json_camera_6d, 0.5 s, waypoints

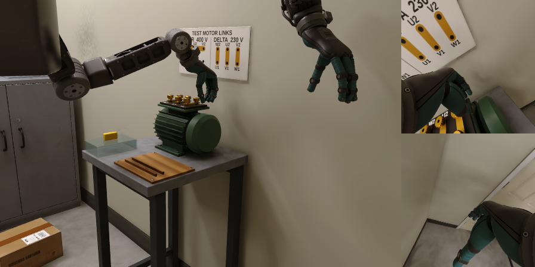R 286 -93 733, 0 95 30, 41 27 -87, 96, tips 15 -12 123, 21 106 124, 4 106 125, -13 107 122. L 22 -121 1156, 3 98 20, -74 16 -66, 20, tips 15 -29 124, 21 -65 125, 4 -64 125, -12 -65 122. Base. Camera 370, 2 -97 -26
{"right": {"position": [0.286, -0.093, 0.733], "rotation": [0.914, -0.117, 0.388, 0.406, 0.273, -0.872], "gripper": 0.096, "thumb": [0.015, -0.012, 0.123], "index": [0.021, 0.106, 0.124], "middle": [0.004, 0.106, 0.125], "ring": [-0.013, 0.107, 0.122]}, "left": {"position": [0.022, -0.121, 1.156], "rotation": [0.677, 0.125, -0.725, -0.735, 0.162, -0.658], "gripper": 0.020, "thumb": [0.015, -0.029, 0.124], "index": [0.021, -0.065, 0.125], "middle": [0.004, -0.064, 0.125], "ring": [-0.012, -0.065, 0.122]}, "base": [0.000, 0.000, 0.000]}

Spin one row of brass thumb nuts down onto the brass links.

{"right": {"position": [0.285, -0.094, 0.734], "rotation": [0.914, -0.117, 0.388, 0.406, 0.274, -0.872], "gripper": 0.096, "thumb": [0.015, -0.012, 0.123], "index": [0.021, 0.106, 0.124], "middle": [0.004, 0.106, 0.125], "ring": [-0.013, 0.107, 0.122]}, "left": {"position": [-0.050, -0.145, 1.234], "rotation": [0.677, 0.125, -0.725, -0.735, 0.163, -0.658], "gripper": 0.021, "thumb": [0.016, -0.029, 0.124], "index": [0.021, -0.065, 0.125], "middle": [0.004, -0.065, 0.125], "ring": [-0.013, -0.065, 0.121]}, "base": [0.000, 0.000, 0.000]}
